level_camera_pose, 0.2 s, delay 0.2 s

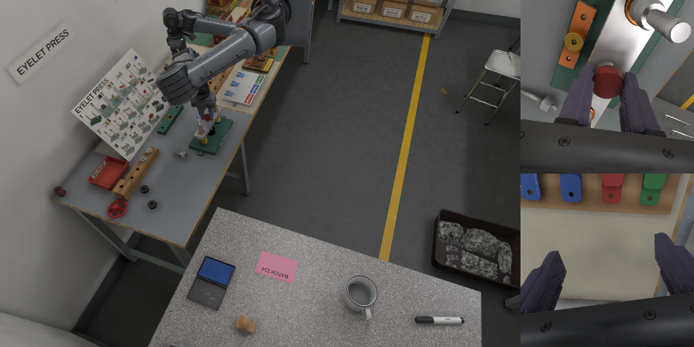R -423 984 1368, 0 100 0, -12 0 -99, 94. L -262 993 978, 0 100 0, 100 0 -10, 30. Base. Camera 1919, -3 83 56, 100 4 0
R394746592500600500488500401094 L434748495500600500600500490030 B500500500

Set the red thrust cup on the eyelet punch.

L434751495500600500600500490020
